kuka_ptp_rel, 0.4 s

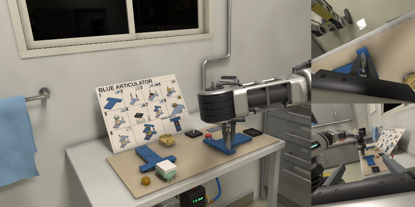R joints 21 26 8 124 -69 89 -37, 342 -116 270, 0 99 -15, 100 1 6, 110. L joints 64 81 -70 129 -97 88 -163, 320 311 72, 0 0 -100, 51 86 0, 17. Torso joints 442. Base. Camera -372 860 474, 90 -34 -28, -38 -92 -8

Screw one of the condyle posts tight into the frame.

L: PTP_REL {A1 -0.08, A2 0.02, A3 0.07, A4 -0.04, A5 0.00, A6 -0.02, A7 -2.77}
L: GRIP(26.9)
